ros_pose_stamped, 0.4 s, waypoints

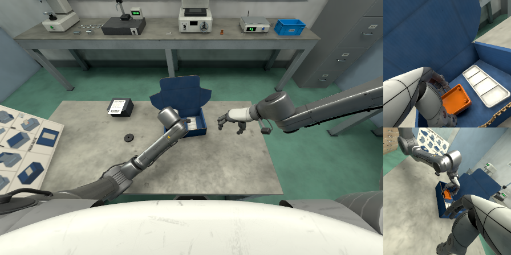R 460 -185 156, 1 0 -100, 43 90 0, 69, tips 12 8 134, 26 94 136, 7 93 135, -11 44 71. L 575 93 42, -1 0 -100, -100 -10 1, 49, tips 12 -11 134, 26 -76 135, 7 -77 135, -11 -46 60. Base. Head 0 56. Camera 126 -2 676, 56 0 -83, 0 -100 0
right_pose: {position: {x: 0.4604, y: -0.1852, z: 0.1564}, orientation: {x: 0.222, y: 0.975, z: 0.002, w: 0.004}}
right_gripper: {position: 0.0689}
right_thumb: {thumb_x: 0.0116, thumb_y: 0.0083, thumb_z: 0.1342}
right_index: {index_x: 0.0259, index_y: 0.0938, index_z: 0.1359}
right_middle: {middle_x: 0.0069, middle_y: 0.0931, middle_z: 0.1353}
right_ring: {ring_x: -0.0107, ring_y: 0.0437, ring_z: 0.0711}
left_pose: {position: {x: 0.5746, y: 0.0927, z: 0.0417}, orientation: {x: 0.741, y: -0.671, z: -0.003, w: 0.002}}
left_gripper: {position: 0.0492}
left_thumb: {thumb_x: 0.0121, thumb_y: -0.0111, thumb_z: 0.1338}
left_index: {index_x: 0.0260, index_y: -0.0765, index_z: 0.1351}
left_middle: {middle_x: 0.0071, middle_y: -0.0766, middle_z: 0.1355}
left_ring: {ring_x: -0.0107, ring_y: -0.0463, ring_z: 0.0602}
base: {forward: 0.0000, left: 0.0000, turn_left: 0.000}
head: {pan: 0.001, tilt: 0.978}

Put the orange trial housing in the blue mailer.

right_pose: {position: {x: 0.4608, y: -0.1850, z: 0.1562}, orientation: {x: 0.222, y: 0.975, z: 0.002, w: 0.004}}
right_gripper: {position: 0.0693}
right_thumb: {thumb_x: 0.0115, thumb_y: 0.0084, thumb_z: 0.1342}
right_index: {index_x: 0.0259, index_y: 0.0939, index_z: 0.1359}
right_middle: {middle_x: 0.0069, middle_y: 0.0933, middle_z: 0.1353}
right_ring: {ring_x: -0.0107, ring_y: 0.0437, ring_z: 0.0712}
left_pose: {position: {x: 0.5749, y: 0.0933, z: 0.0196}, orientation: {x: 0.741, y: -0.671, z: 0.000, w: 0.001}}
left_gripper: {position: 0.0347}
left_thumb: {thumb_x: 0.0132, thumb_y: -0.0247, thumb_z: 0.1328}
left_index: {index_x: 0.0247, index_y: -0.0699, index_z: 0.1343}
left_middle: {middle_x: 0.0061, middle_y: -0.0696, middle_z: 0.1334}
left_ring: {ring_x: -0.0107, ring_y: -0.0461, ring_z: 0.0605}
base: {forward: 0.0000, left: -0.0001, turn_left: 0.000}
